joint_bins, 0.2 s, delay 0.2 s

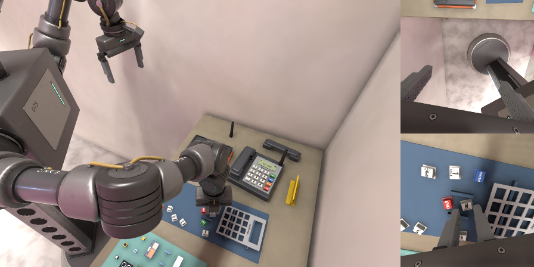R joints 102 28 -126 83 -61 14 -114, 592 -292 42, 0 0 -100, 98 -19 0, 22. L joints 148 12 -104 112 -65 52 145, 375 70 394, 0 0 -100, -76 -65 0, 110. Torso joints 744. Base. Camera 495 -614 754, 12 69 -71, 98 -19 -1

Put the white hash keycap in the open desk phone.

125 128 128 127 130 126 128 52 128 128 128 128 128 128 128 255 128 128 128 128
